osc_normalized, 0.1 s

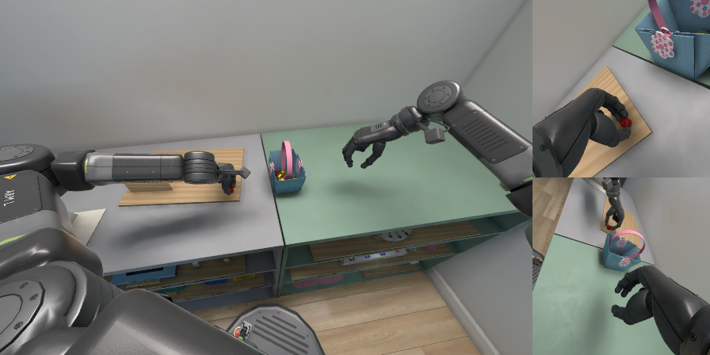R 570 -72 141, 0 0 -100, -2 100 0, 22, tips 15 28 125, 24 65 125, 6 65 125, -10 40 66, -21 39 60. L 421 311 28, 0 0 -100, -96 -29 0, 17, tips 15 -29 124, 24 -62 125, 6 -61 125, -10 -40 66, -22 -39 59. Base. Head 22 44. Camera 94 32 510, 63 27 -73, 37 -93 -2

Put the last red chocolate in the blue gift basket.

[0.000, 0.000, 0.000, 0.000, 0.000, 0.000, 0.54, 0.000, 0.000, 0.000, 0.000, 0.000, 0.000, 0.000, 0.000, 0.000, 0.000, 0.000, 0.000, 0.000, 0.000, 0.000, 0.000, 0.002, 0.009, 0.000, 0.000, 0.000, 1.00, 0.001, -0.012, -0.004, -0.003, 0.007, -0.001, 0.001, 0.008, -0.001, 0.000, 0.000, -0.010, 0.002, 0.000, -0.010, 0.000, 0.000, 0.000, 0.000, 0.000]
